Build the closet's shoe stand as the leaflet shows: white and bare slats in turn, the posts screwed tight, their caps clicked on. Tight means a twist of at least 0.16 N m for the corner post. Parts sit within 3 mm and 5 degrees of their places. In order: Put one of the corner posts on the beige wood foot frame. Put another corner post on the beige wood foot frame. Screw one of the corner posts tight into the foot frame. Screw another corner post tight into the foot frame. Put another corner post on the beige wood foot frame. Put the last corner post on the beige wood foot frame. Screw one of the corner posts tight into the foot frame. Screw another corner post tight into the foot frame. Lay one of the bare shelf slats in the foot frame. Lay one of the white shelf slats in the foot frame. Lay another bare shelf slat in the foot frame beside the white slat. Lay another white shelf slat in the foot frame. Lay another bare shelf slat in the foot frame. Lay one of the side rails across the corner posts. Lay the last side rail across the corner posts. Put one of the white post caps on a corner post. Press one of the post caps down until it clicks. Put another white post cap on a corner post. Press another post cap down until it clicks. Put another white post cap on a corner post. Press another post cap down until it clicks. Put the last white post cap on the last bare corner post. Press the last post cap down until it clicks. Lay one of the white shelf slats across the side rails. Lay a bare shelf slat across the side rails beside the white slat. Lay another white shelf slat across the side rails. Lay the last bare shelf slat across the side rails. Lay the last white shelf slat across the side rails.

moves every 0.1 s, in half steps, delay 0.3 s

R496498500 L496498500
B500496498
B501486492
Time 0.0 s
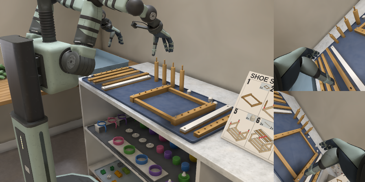C521 R527570562500600500569500572080t513490603i518589604m503590605r489590602e458510568 L468582660500600499431500428081t513510603i518411604m503411605r489410602e385512644

B502472484
B503460478
L512500488 B503452473
B503448471
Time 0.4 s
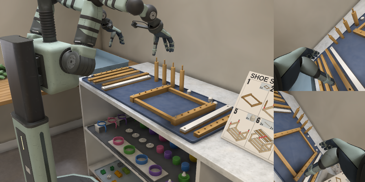C521 R530569556501600500571500571080t513490603i518589604m503590605r489590602e462510562 L473582655500600499429499429081t513510603i518411604m503411605r489410602e391512640

B503449471
B503454474
B503464479
B502476487
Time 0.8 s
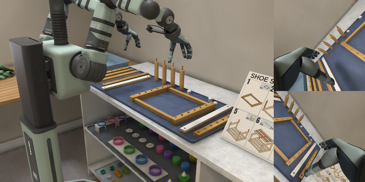C521 R548570524500600500577500564080t513490603i518589604m503590605r489590602e477510541 L501582628499600500423499436081t513510603i518411604m503411605r489410602e414512625

B501489494
hold
hold
B500499500 E506499
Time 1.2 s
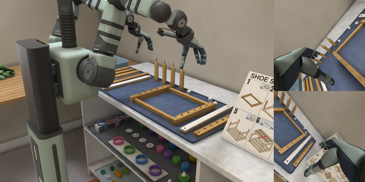C521 R553570513500600500579500561080t513490603i518589604m503590605r489590602e484510531 L510582619499600500421499439081t513510603i518411604m503411605r489410602e424512617

E525498
E546496
E555495
E543496
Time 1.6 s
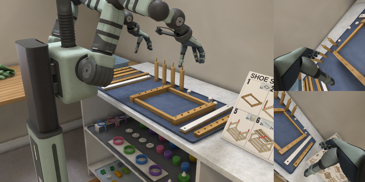C521 R552570514500600500579500561080t513490603i518589604m503590605r489590602e485510530 L509582620500600499421499439081t513510603i518411604m503411605r489410602e425512616

hold
hold
hold
hold
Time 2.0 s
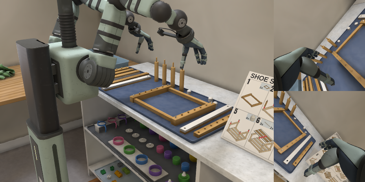C521 R553570514500600500579500561080t513490603i518589604m503590605r489590602e485510530 L509582619500600499421499439081t513510603i518411604m503411605r489410602e425512616

hold
hold
hold
hold
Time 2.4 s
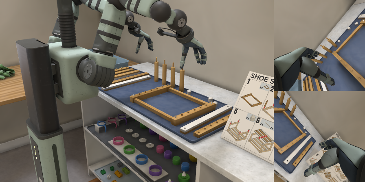C521 R553570513500600500579500561080t513490603i518589604m503590605r489590602e485510530 L509582619500600500421499439081t513510603i518411604m503411605r489410602e425512616

Li501500500r500513501
Li502500500m501500500r500537494
Lm502500500r502552471
Lr502540456
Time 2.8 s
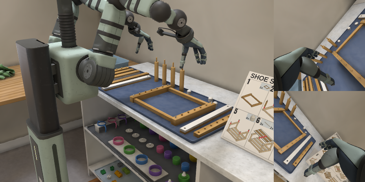C521 R553570514500600500579500561080t513490603i518589604m503590605r489590602e485510530 L509582619500600499421499439081t513510603i518411604m503411605r489419603e425512616

hold
hold
Lr500501494
Lr500499496
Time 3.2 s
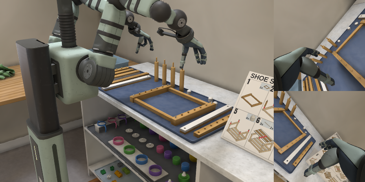C521 R553570514500600500579500561080t513490603i518589604m503590605r489590602e485510530 L509582619500600499421499439081t513511603i520411604m505411605r491467561e425512616

Lr500499497
Ri501500500r500487501
Ri502500500m501500500r500463494
Rm502500500r502448471
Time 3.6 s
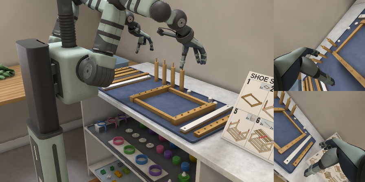C521 R553570514500600500579500561080t513490603i518589604m503590605r489589602e485510530 L509582619500600499421499439081t513511603i520411604m505411605r491466556e425512616

Rr502460456
Rr502484464
Rr501497484
Rr500499494
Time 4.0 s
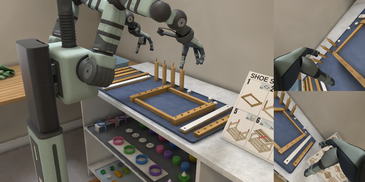C521 R553570514500600500579500561080t513490603i520589604m505590605r491536575e485510530 L509582619500600499421499439081t513511603i520411604m505411605r491466555e425512616

R496498502t500501500i500496501m500499500r500500496
R496502519500498500500t500504501i500493501m500496500e494500506 L500490512
R498508540500496500500t500507501i500490501m500492500e483498513 L506476529
R496514567500496500500t500509501i500490500m500490500 L514464552500502500500
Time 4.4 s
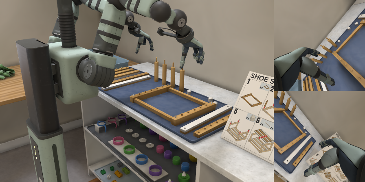C521 R553570514500600500579500561080t513490603i520586605m505589605r492534556e485510530 L509582619500600500421499439081t513511603i520411604m505411605r491466555e425512616

R496520588500494500500t500511500i500490500m500489500 L519460568500504500500
R496516567500494500500t500511500i500490500m500489500e484506528 L514470552500504500500
R497506526t500511500i500496500m500489500e477490487
R497498498t500505500i500496500m500495500e476482466
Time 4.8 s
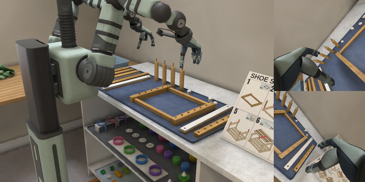C521 R553573527500600500577500564064t513500605i520575605m505578605r492534555e481511537 L513575629499600499420499440081t513511603i520411604m505411605r491466555e425512619

R497498494i500499500m500499500e478484462 L495494493t500499500i500503501m500501500
R498506529501498498500i501500500m500499500e489498499 L506488526501506498500t500496501i500507501m500504500
R499518578498494499500i501500500m500499500 L520480569500512500500t500493501i500510501m500507500
R499524610498492499500t500511499i500495499m500495499r500500499 L531484596498518499500t500491501i500510500m500510500
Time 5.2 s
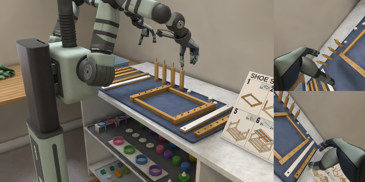C521 R552574530500600500576500565048t513509605i520569606m505570605r492534555e476508531 L513574631499600500419499441081t513510603i520412604m505411605r491466555e425512619

R499526615500490500500t500502500i500499500m500499500r500499500 L532494601498522499500t500490500i500510500m500511500
R498524605500490500500 L526512591500524500500t500489500i500510500m500511500
R496524599501492498500e496512528 L524532578501522498500t500489500i500504500m500511500
R495526601503492499500e498502508 L522552570501518498500t500494500i500504500m500505500
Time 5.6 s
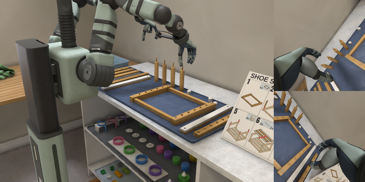C521 R553580551500600500572500569039t513514604i520566605m505567605r492534555e475511542 L519571650499600499412499452065t513500605i520425605m505421605r491466555e428517627

R497524602503492499500r500501500e507502504 L519568564501512498500t500499500i501500500m500501500
R499524603501492498500e517508507 L518580557501510498500t500491499i500506499m500504499r500500499
R498526605500490500500e524510507 L518586549500508500500t500499500i500501500m500502500r501500500
R498526605500490500500e535510504 L513582542500506500500t500494500i500503500m500504500
